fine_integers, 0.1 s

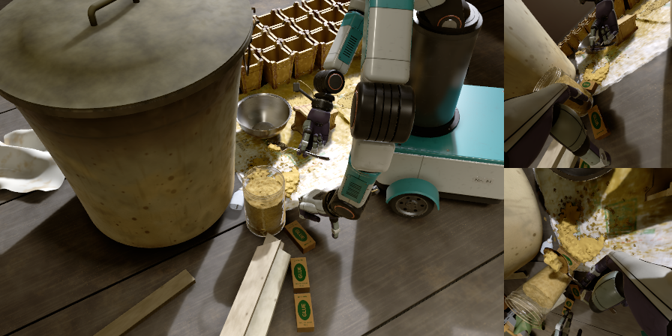R 319 123 137, 12 99 -8, 8 -9 -99, 0, tips 15 41 121, 24 54 120, 6 55 122, -8 29 64, -17 31 56. L 241 346 118, 0 0 -100, -76 65 0, 93, tips 15 10 122, 24 -103 119, 7 -105 122, -9 -31 78, -18 -32 70. Camera 183 1193 1204, 18 -67 -72, -98 -22 -4
31882,12297,13651,-16552,303,-1632,0,1526,4093,12058,2433,5353,12048,596,5469,12234,-790,2899,6402,-1721,3091,5636,24050,34631,11789,-13213,28474,-31,9310,1510,988,12207,2391,-10308,11892,664,-10541,12242,-863,-3144,7814,-1811,-3204,6990

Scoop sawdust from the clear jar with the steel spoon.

31846,12595,13874,-16552,298,-1631,0,1617,5059,11667,2247,4694,11795,624,5078,12081,-817,2918,6312,-1701,3102,5741,24069,34623,11807,-13215,28472,-32,9310,1493,967,12202,2406,-10371,11921,658,-10498,12263,-887,-3138,7721,-1784,-3231,7004
